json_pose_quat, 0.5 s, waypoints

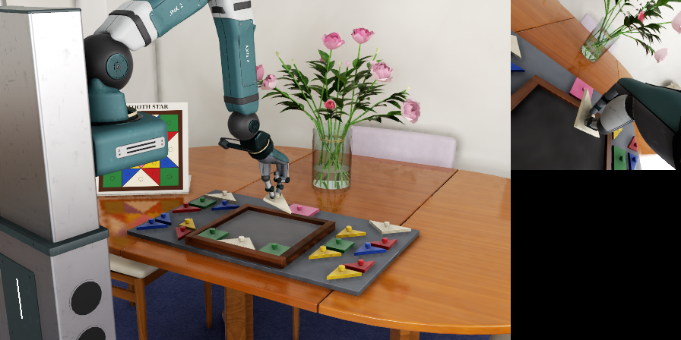R 545 -18 815, 4 -3 -100, 100 -3 5, 2, tips 15 34 124, 16 58 126, 6 44 67. Base. Camera -628 -1034 1338, 70 65 -29, 68 -73 -1
{"arm": {"position": [0.545, -0.018, 0.815], "rotation": [0.026, 0.718, 0.695, 0.006], "gripper": 0.002, "thumb": [0.015, 0.034, 0.124], "index": [0.016, 0.058, 0.126], "middle": [0.006, 0.044, 0.067]}, "base": [0.000, 0.000, 0.000]}

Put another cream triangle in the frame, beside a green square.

{"arm": {"position": [0.481, -0.107, 0.792], "rotation": [-0.043, 0.861, 0.502, 0.069], "gripper": 0.000, "thumb": [0.016, 0.041, 0.122], "index": [0.017, 0.051, 0.124], "middle": [0.006, 0.044, 0.065]}}
